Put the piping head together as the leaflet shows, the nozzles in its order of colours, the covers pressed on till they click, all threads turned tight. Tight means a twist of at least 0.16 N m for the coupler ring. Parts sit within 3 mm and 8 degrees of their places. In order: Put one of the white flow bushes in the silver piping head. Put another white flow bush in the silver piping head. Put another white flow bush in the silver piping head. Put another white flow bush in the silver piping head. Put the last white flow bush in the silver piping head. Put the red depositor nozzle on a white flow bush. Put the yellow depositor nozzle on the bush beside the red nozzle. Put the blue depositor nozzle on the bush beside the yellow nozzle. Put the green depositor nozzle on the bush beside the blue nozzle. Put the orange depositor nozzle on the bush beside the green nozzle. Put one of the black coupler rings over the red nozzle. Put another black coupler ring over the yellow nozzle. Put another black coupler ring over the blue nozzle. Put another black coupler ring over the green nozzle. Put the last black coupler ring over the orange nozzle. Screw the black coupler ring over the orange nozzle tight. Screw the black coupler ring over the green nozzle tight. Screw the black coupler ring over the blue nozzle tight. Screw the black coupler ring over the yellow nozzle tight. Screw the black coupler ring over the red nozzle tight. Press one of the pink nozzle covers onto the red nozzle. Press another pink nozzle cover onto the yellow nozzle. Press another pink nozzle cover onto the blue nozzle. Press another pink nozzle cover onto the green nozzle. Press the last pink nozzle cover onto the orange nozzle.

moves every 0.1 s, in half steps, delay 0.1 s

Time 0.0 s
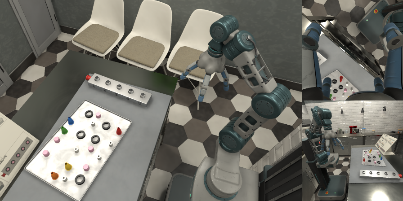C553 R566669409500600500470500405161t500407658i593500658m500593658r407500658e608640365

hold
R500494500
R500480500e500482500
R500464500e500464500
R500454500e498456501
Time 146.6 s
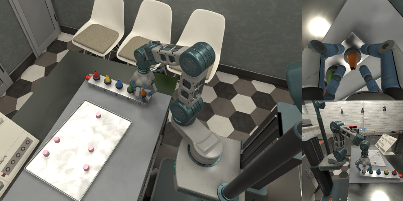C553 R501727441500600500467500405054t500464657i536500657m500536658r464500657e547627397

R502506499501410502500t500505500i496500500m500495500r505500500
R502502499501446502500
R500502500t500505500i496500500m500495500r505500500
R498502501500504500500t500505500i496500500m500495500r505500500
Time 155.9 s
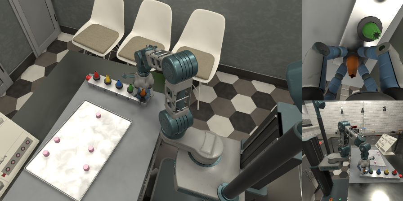C553 R502731441500600500570500571036t500472657i528500657m500527656r473500656e531627387

R500500500500516500500
R500500500500532500500
R500500500500548500500
R500500500500560500500
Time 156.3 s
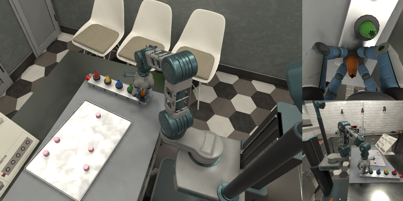C553 R501731441500600500578500562036t500472656i527500657m500527656r473500656e530627387

R500500500500564500500
R500500500500566500500
R500500500500566500500
R502500499500562500500
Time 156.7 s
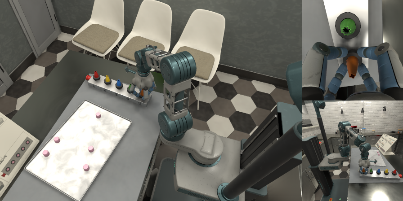C553 R501731441500600500598500521035t500473656i527500657m500527656r473500656e529628386

R502500499500540500500
hold
hold
R500498500t500508497i486500494m500487495r513500495
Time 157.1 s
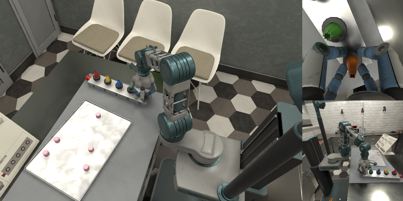C553 R501731441500600500600500494036t500472657i527500657m500528657r472500657e529628386

Rt500503499i495500498m500496498r504500498
R500494500t500499500i501500500m500501500r499500500
R502490499500500500500t500497500i503500500m500503500r497500500
R500484500500482500500t500495500i505500500m500505500r495500500
R500480500500458500500t500493500i508500500m500507500r493500500
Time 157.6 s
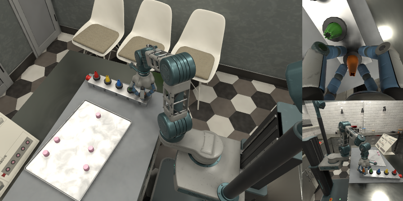C553 R502729441500600500600500495042t500469657i530500658m500530657r470500657e529628385

R500476500500426500500i506500500m500505500r495500500
R500472500500402500500
R500468500500392500500i501500500
R500466500500390500500r500500501
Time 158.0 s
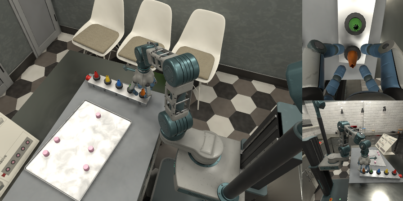C553 R502724441500600500585500553054t500463657i537500658m500536657r464500657e531627384

R498468501500390500500
R497472502500388500500e525500507
R493476504500388500500
R490480506497390499500
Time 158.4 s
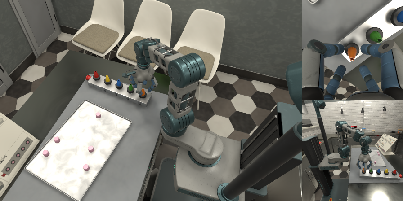C553 R501717441500600501517499598054t500463657i537500658m500536657r464500658e536627383

R483486507499390498500
R476490511500390500500
R472492511498390501500
R467494514500390500500
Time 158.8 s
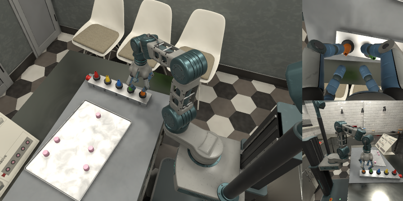C553 R497714443500600500439500579054t500463657i537500658m500536657r464500658e538627387

R465500515500390500500
R464504514500390500500
R469506513500388500500
R475508512500388500500
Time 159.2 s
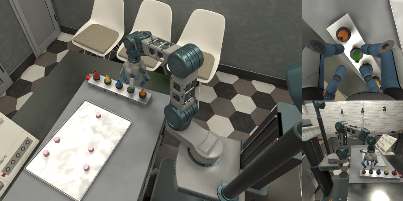C553 R489714446500600500400500507054t500463657i537500658m500536657r464500658e536627395

R482512508501390502500
R487516505499390503500
R490518503500390500500
R495524503500390500500
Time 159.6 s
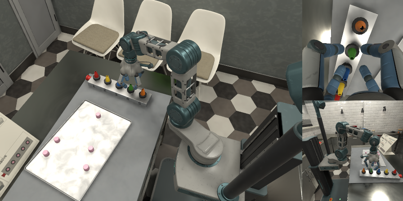C553 R486717448500600500428500430054t500463657i537500658m500536657r464500658e535628401

R498528501501390502500
R502530499501390502500
R502530499500396500500
R500528500500410500500
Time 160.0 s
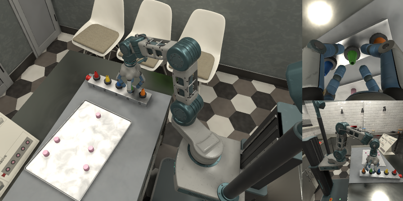C553 R485723448500600500503500400054t500463657i537500658m500536657r464500658e536629405

R500522500500446500500
R500514500
R500508500500498500500
hold
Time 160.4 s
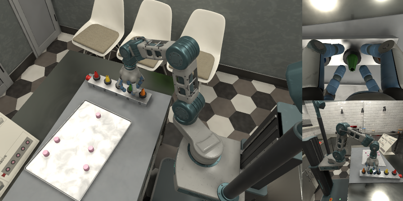C553 R485727448501600500536500407054t500463657i537500658m500536657r464500658e536630408

hold
hold
R500502500t500504501i495500500m500496501r506500500
hold
R500502500500506500500t500505500i495500500m500496500r506500500
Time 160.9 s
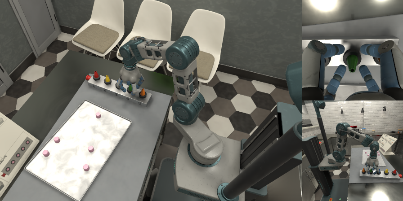C553 R485728448501600500536500407050t500465658i535500658m500534657r467500658e535630408

R500500500501514502500t500506500i495500500m500495500r506500500
R500500500500528500500t500506500i495500500m500494500r506500500
R502500499500546500500t500506500i495500500r501500500
R500500500500574500500t500501499i495500500m500495500r501500499
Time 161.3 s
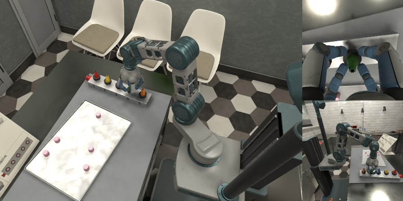C553 R485728448500600500520500402039t500471658i529500658m500529658r471500659e535630408

R500500500500598500500t500504498i496500498m500496498r507500497
R500502500500608500500t500506498i493500497m500492497r512500496
R500500500500610500500
R502500499500610500500t500506498m500493497r510500497
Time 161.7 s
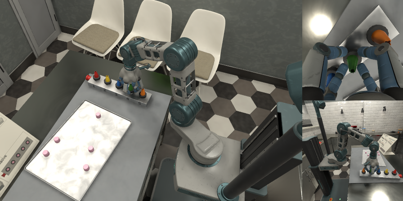C553 R485728448500600500450500413037t500472658i528500658m500528658r472500658e533630406

R502500499499610498500r509500497
R502500499499610498500t500505498
R502500499500610500500
R502500499500610500500
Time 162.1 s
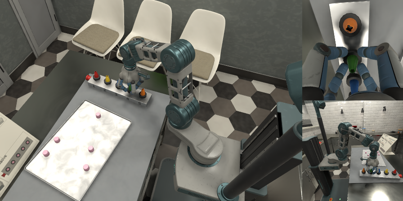C553 R485728448500600500402500478036t500472658i528500657m500528658r472500658e531629403

R502500499500610500500
R502500499500610500500
R502500499500610500500
R502500499500610500500
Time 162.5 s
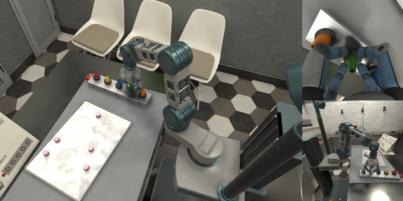C553 R485728448500600500418500558036t500473657i528500657m500528658r472500658e528629400

R502500499500610500500
R502500499500610500500
R502500499498610501500
R502500499498610501500
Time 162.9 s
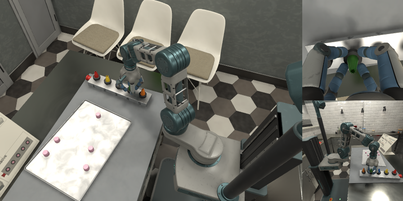C553 R485728448500600500488500599036t500473657i528500658m500528658r473500658e526630398

R502500499500610500500
R500500500500610500500
R500500500500610500500i492501497r508501497
R500500500500610500500
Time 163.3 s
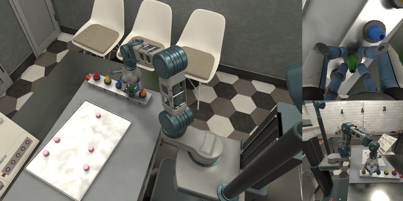C553 R485728448500600500565500576036t500472657i528500658m500528657r473500658e523630396

R500500500500610500500
R502500499500604500500
R502500499500590500500
R500500500500554500500
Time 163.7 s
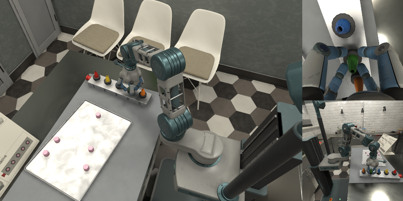C553 R485728448500600500599500515036t500472658i528500658m500527657r473500658e522631394

hold
R502500499500502500500
Rt500503499i494501498m500495498r506501498
R500498500500496500500i496501498m500496498r504501498
R500490500500478500500t500501500i499500500m500499500r501500500
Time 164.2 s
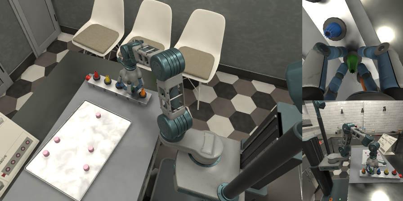C553 R485728448500600500600500491037t500472658i528500657m500527657r473500658e521631394

R500482500500456500500t500499500i501500500m500501500r499500500
R500486500502426499500t500496500i503500500m500504500r497500500
R500496500500402500500t500491500i509500500m500509500r490500500
R501500502500392500500
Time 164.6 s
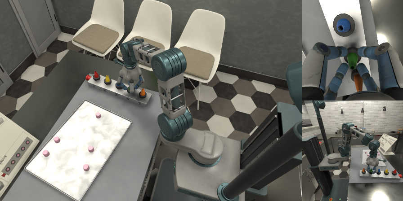C553 R485726448500600500597500524039t500471658i529500657m500528657r472500658e522631394

R501500502500388500500
R500500500500388500500
R500500500500390500500
R500500500500390500500
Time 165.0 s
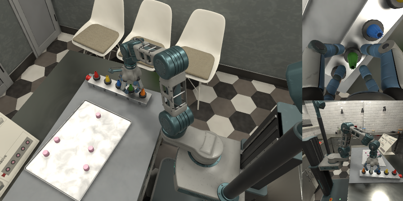C553 R485726448500600500548500588053t500463658i536500657m500536657r463500658e524630395

R500500500500388500500
R500500500500388500500
R500500500499390498500
R500500500499390498500
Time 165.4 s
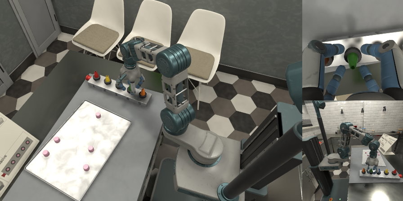C553 R485726448500600500466500594054t500463658i537500657m500536657r463500658e527629397

R500500500500390500500
R500500500500390500500
R500500500500388500500
R500500500500388500500
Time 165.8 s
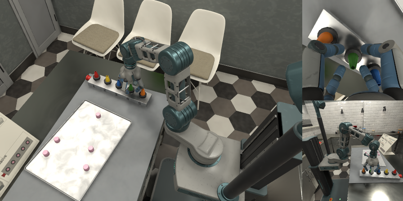C553 R485726448500600500408500538054t500463658i537500657m500536657r463500658e529629400

R500498500500390500500
R500498500500390500500
R500500500500390500500
R500500500500390500500
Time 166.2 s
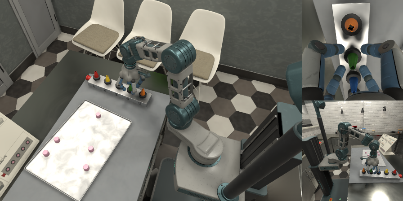C553 R485726448500600500410500457054t500463658i537500657m500536657r463500658e532629403

R500502500500388500500
R500508500500388500500
R500514500500390500500
R500510500500396500500
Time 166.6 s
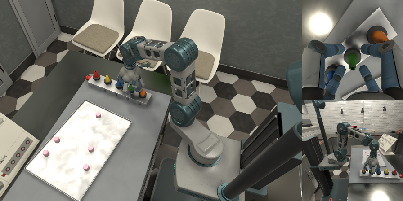C553 R485726448500600500463500407054t500463658i537500657m500536657r463500658e534629406

R500504500500410500500t500505500i495500500m500496500r506500499
R500500500500446500500
R500502500t500505500i495500500r506500500
R499502498500504500500t500505500i495500500m500496500r505500500
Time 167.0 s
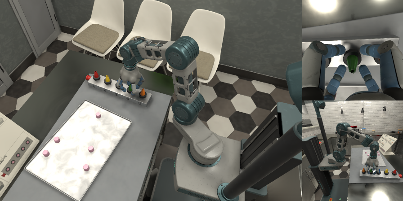C553 R485728448500600500532500405049t500466658i535500657m500534657r466500658e535630408

R502500499500514500500t500505500i495500500m500496500r505500500
R502500499500530500500t500505500i495500500m500496500r505500500
R500500500500548500500t500501500i495500500m500496500r501500500
R500500500500574500500i495500500m500496500
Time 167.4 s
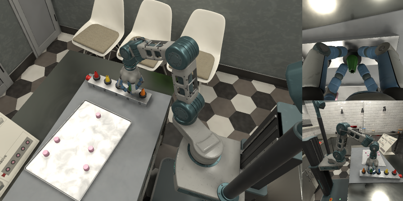C553 R485728448500600500524500403038t500472658i528500657m500529657r471500658e535630408

R502502499500596500500i500500499m500496501
R500502500500608500500t500504499i497500499m500498499r506500498
R498502501500610500500t500507497i493500497m500495497r510500496
R500500500500610500500t500506498m500495497
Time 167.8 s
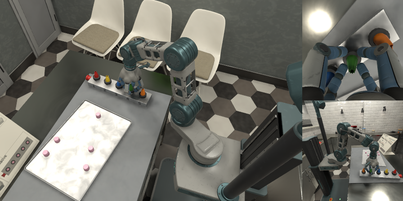C553 R485728448500600500459500409036t500472658i527500657m500527658r471500658e533630406

R500500500500610500500m500494497r508500497
R500500500500610500500
R501500502500610500500
R501500502500610500500
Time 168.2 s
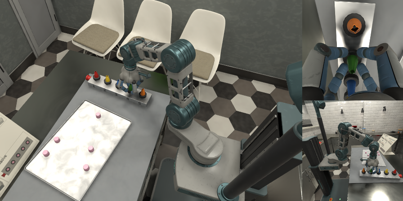C553 R485728448500600500405500469034t500474657i526500657m500527657r473500657e531629403

R501500502500610500500
R501500502500610500500
R501500502500612500500
R501500502500612500500
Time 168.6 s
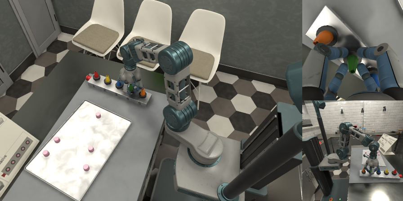C553 R485728448500600500413500549034t500474657i526500657m500527657r473500657e528630400

R501500502500610500500
R503500501500610500500
R503500501500610500500
R502500499500610500500
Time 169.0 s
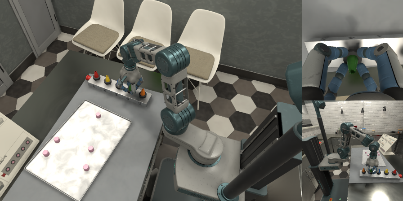C553 R485728448500600500478500598034t500474657i526500657m500527657r473500657e525630398

R502500499500610500500
R503500501500610500500
R503500501499610498500
R502500499499610498500
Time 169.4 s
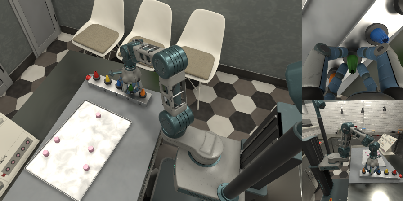C553 R485728448500600500548500588034t500474657i526500657m500527656r473500657e523630396

R502500499500608500500
R502500499500604500500
R502500499500592500500
R502500499500554500500
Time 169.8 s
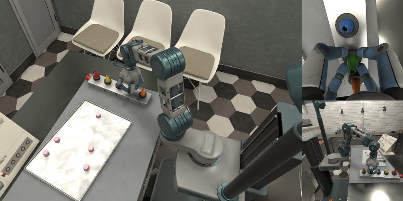C553 R485728448500600500599500515034t500473657i526500657m500526656r473500657e521631395

R502500499500518500500
hold
hold
R502490499500478500500t500504499i494500498m500496499r505500499
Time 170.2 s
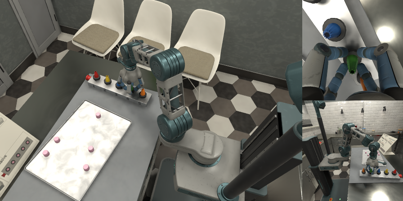C553 R485728448500600500600500490034t500473657i526500657m500526656r473500657e521631394

R502482499500452500500t500501500i498500500m500499500r502500500
R502484499500422500500t500498500i502500500m500502500r498500500
R497494499500400500500t500490501i511500501m500510501r490500501
R498500501500390500500t500489500i512500500m500510501r489500500
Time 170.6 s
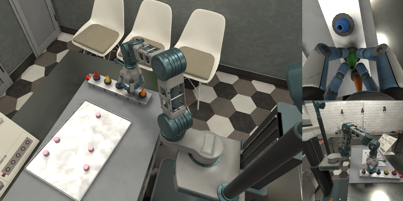C553 R485726448500600500599500514030t500475657i523500657m500524656r476500657e522631394

R500500500500390500500i509500500m500508501r492500500
R500500500500390500500
R500500500500388500500
R500500500500388500500m500502500
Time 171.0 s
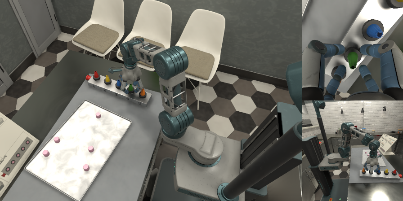C553 R485726448500600500548500588052t500464657i536500657m500535657r465500657e524630395

R500500500500390500500
R500500500500390500500
R500500500500388500500
R500500500500388500500
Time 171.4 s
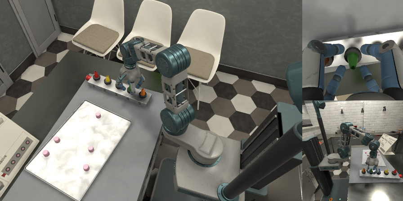C553 R485726448500600500467500594054t500463657i536500657m500537657r464500657e526630397

R500500500500390500500
R500500500500390500500
R500500500500390500500
R500500500500390500500
